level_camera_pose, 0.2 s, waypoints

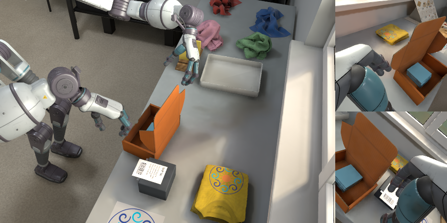R -192 856 675, -1 100 0, 99 1 -12, 51, tips 21 22 153, 30 94 154, 5 94 154. L 38 914 1032, -56 78 -30, -60 -13 79, 112, tips 22 8 153, 30 -124 155, 6 -125 154. Base. Camera 1830, 0 75 66, 100 0 0
R452714419499600500599501488051t500500500i500500500m500500500 L509728508444578470440487579112t500500500i500500500m500500500 B500500500

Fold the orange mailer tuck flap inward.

R456709430499600500599501483052 L511731506439566456428476565112m500501500
